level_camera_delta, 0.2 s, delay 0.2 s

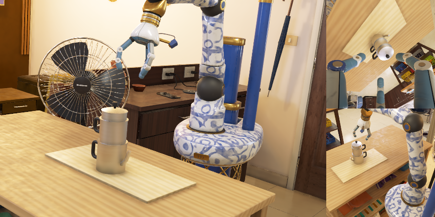R -66 199 1411, -19 94 -28, -41 -34 -85, 79, tips 0 -47 147, 41 24 147, -42 24 147. Base. Camera 512, 2 22 98, 100 -10 0

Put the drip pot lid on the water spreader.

done
